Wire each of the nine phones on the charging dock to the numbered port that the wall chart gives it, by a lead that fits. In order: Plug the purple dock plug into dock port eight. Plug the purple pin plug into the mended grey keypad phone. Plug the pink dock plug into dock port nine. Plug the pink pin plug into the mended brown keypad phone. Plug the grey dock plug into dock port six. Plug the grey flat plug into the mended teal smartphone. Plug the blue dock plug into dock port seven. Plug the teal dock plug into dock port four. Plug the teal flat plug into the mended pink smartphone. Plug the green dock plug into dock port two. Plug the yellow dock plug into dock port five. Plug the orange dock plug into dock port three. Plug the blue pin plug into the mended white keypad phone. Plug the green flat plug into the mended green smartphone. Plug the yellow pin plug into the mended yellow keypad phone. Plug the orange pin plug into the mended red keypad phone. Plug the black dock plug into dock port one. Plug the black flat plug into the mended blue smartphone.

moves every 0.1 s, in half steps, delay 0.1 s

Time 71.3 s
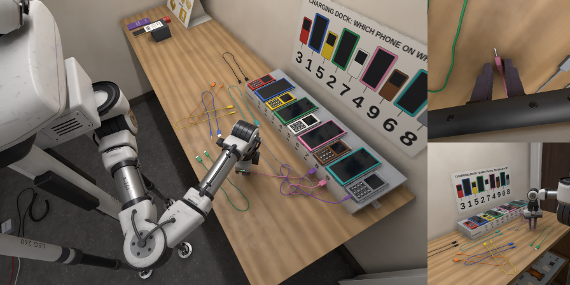C556 R505683337500600500525500597019e447624268

R500508500
hold
hold
R500500500500500500481
hold
hold
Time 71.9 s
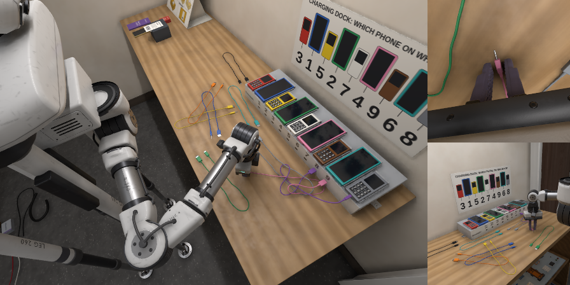C556 R505684337500600500525500597017e447625268

hold
hold
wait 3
R500474500500504500500
R504448499500510500500
R518432497500536500500e512462501
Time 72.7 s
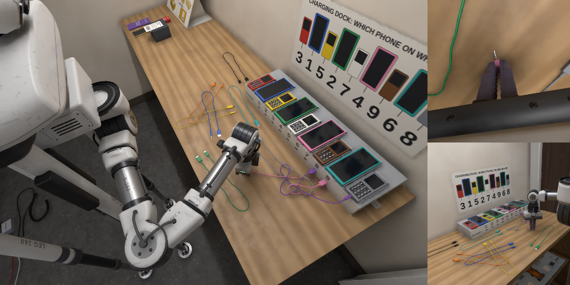C556 R505681337500600500527500596007e447623268

R531436492500564500500
R545454490500582500500
R551472488500588500500
R555484489499590502500e531486515
R555486489500590500500e527482514
